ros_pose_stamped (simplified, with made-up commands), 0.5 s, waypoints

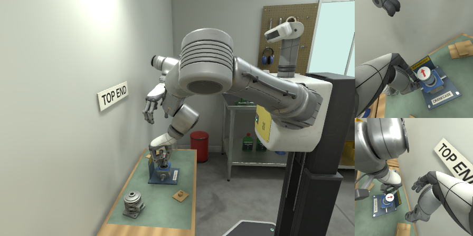R 571 76 255, 0 0 -100, 64 77 0, 69, tips 12 8 134, 25 93 136, 7 94 135, -11 43 71. L 549 174 94, 0 -3 -100, -100 -6 0, 0, tips 17 -39 134, 17 -62 135, 7 -48 69, -11 -45 62. Base. Camera 379 837 522, 14 -93 -33, -99 -14 -3
right_pose: {position: {x: 0.5713, y: 0.0765, z: 0.2553}, orientation: {x: -0.340, y: -0.940, z: -0.002, w: 0.001}}
right_gripper: {position: 0.0692}
right_thumb: {thumb_x: 0.0116, thumb_y: 0.0080, thumb_z: 0.1339}
right_index: {index_x: 0.0255, index_y: 0.0932, index_z: 0.1355}
right_middle: {middle_x: 0.0070, middle_y: 0.0937, middle_z: 0.1353}
right_ring: {ring_x: -0.0109, ring_y: 0.0434, ring_z: 0.0711}
left_pose: {position: {x: 0.5487, y: 0.1737, z: 0.0939}, orientation: {x: 0.729, y: -0.684, z: 0.009, w: 0.012}}
left_gripper: {position: 0.0000}
left_thumb: {thumb_x: 0.0167, thumb_y: -0.0395, thumb_z: 0.1341}
left_index: {index_x: 0.0173, index_y: -0.0615, index_z: 0.1350}
left_middle: {middle_x: 0.0069, middle_y: -0.0478, middle_z: 0.0694}
left_ring: {ring_x: -0.0110, ring_y: -0.0454, ring_z: 0.0623}
base: {forward: 0.0000, left: 0.0000, turn_left: 0.000}

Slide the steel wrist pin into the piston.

right_pose: {position: {x: 0.5711, y: 0.0761, z: 0.2557}, orientation: {x: -0.340, y: -0.940, z: -0.002, w: 0.001}}
right_gripper: {position: 0.0691}
right_thumb: {thumb_x: 0.0121, thumb_y: 0.0080, thumb_z: 0.1339}
right_index: {index_x: 0.0255, index_y: 0.0934, index_z: 0.1355}
right_middle: {middle_x: 0.0069, middle_y: 0.0933, middle_z: 0.1353}
right_ring: {ring_x: -0.0109, ring_y: 0.0433, ring_z: 0.0705}
left_pose: {position: {x: 0.5490, y: 0.1689, z: 0.0940}, orientation: {x: 0.725, y: -0.689, z: 0.008, w: 0.010}}
left_gripper: {position: 0.0007}
left_thumb: {thumb_x: 0.0168, thumb_y: -0.0436, thumb_z: 0.1329}
left_index: {index_x: 0.0176, index_y: -0.0579, index_z: 0.1336}
left_middle: {middle_x: 0.0069, middle_y: -0.0478, middle_z: 0.0693}
left_ring: {ring_x: -0.0110, ring_y: -0.0453, ring_z: 0.0624}
base: {forward: 0.0000, left: -0.0002, turn_left: 0.001}
